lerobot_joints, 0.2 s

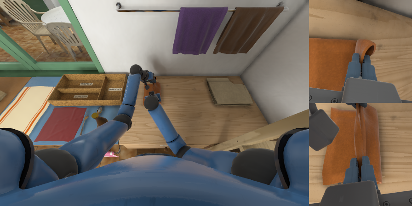R joints -37 10 114 -27 -87 17, 540 4 886, 70 -5 -72, 14 -97 20, 9. L joints -11 33 80 23 -83 13, 690 7 882, 38 -47 -80, -12 -88 46, 7. Torso joints 590. Base. Head 0 58. Camera 99 0 1501, 53 0 -85, 0 -100 0
{"right_j1.pos": -37.2, "right_j2.pos": 9.5, "right_j3.pos": 113.8, "right_j4.pos": -27.5, "right_j5.pos": -87.4, "right_j6.pos": 16.9, "right_grip.pos": 9, "left_j1.pos": -11.2, "left_j2.pos": 33.1, "left_j3.pos": 79.9, "left_j4.pos": 22.8, "left_j5.pos": -83.4, "left_j6.pos": 13.1, "left_grip.pos": 7, "t1.pos": 589.8, "forward.pos": 0.0, "left.pos": 0.0, "turn_left.pos": 0.0, "pan.pos": 0.0, "tilt.pos": 58.0}

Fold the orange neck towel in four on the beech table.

{"right_j1.pos": -39.7, "right_j2.pos": 10.2, "right_j3.pos": 110.3, "right_j4.pos": -30.8, "right_j5.pos": -86.4, "right_j6.pos": 18.6, "right_grip.pos": 5, "left_j1.pos": -8.8, "left_j2.pos": 32.1, "left_j3.pos": 78.9, "left_j4.pos": 26.8, "left_j5.pos": -81.6, "left_j6.pos": 10.9, "left_grip.pos": 7, "t1.pos": 589.8, "forward.pos": -0.2, "left.pos": 0.0, "turn_left.pos": 0.0, "pan.pos": 0.0, "tilt.pos": 58.0}
